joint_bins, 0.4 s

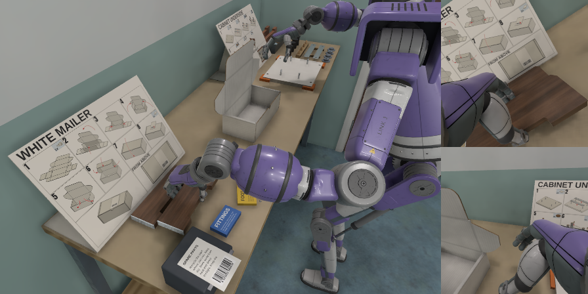R joints 19 71 -1 122 78 -46 41, 448 -243 971, 0 57 -82, 100 -1 0, 73, tips 15 3 124, 21 91 125, 4 91 125, -13 91 122. L joints 20 49 19 91 60 -64 -12, 453 483 845, 0 -7 -100, -100 0 0, 58, tips 16 -10 124, 20 -83 125, 3 -83 125, -12 -83 122. Torso joints 444. Base. Camera 139 931 1455, 34 -70 -63, -90 -43 -1

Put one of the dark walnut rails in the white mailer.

128 128 128 128 128 128 128 193 128 128 128 128 128 128 128 128 128 128 128 128 126 124 117 191 100 104 187 115 128 128 128 128 128 128 128 128 128 128 128 128 128 128 128 128
